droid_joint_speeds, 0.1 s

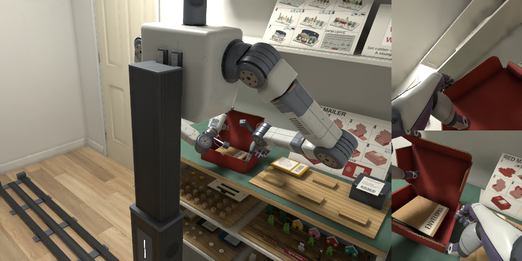R joints 31 41 -81 111 1 -48 92, 417 -41 943, -1 39 -92, 99 10 3, 59, tips 13 10 124, 22 84 125, 4 83 125, -13 79 122, -28 80 109. L joints 20 32 -82 90 -93 -92 119, 487 143 1061, 98 13 -16, -15 -2 -99, 83, tips 15 3 124, 21 -95 125, 4 -96 125, -12 -96 122, -27 -94 107. Torso joints 925. Base. Camera -679 -656 1590, 69 60 -40, 67 -74 4

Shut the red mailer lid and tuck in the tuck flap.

[0.00, -0.01, 0.00, -0.01, 0.01, 0.00, 0.00, 0.38, 0.000, 0.000, 0.000, 0.000, 0.000, 0.000, 0.000, 0.000, 0.000, 0.000, 0.000, 0.000, 0.000, 0.000, 0.000, -0.13, 0.28, 0.10, 0.90, 0.59, 0.26, -0.64, 0.15, 0.000, 0.000, 0.000, 0.000, 0.000, 0.000, 0.000, 0.000, 0.000, 0.000, 0.000, 0.000, 0.000, 0.000, 0.000, 0.001, 0.000, 0.000, 0.00]
